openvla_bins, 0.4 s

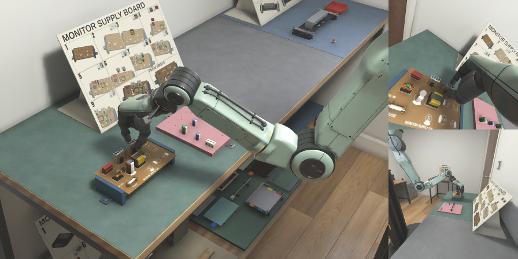R -159 28 1294, -12 77 62, -73 -49 47, 6, tips 20 39 148, 21 75 150, 8 54 77, -13 51 68. Camera 876, 6 -80 -59

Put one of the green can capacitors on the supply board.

134 107 118 127 120 121 25 128 126 129 127 130 128 128 129 133 128 128 134
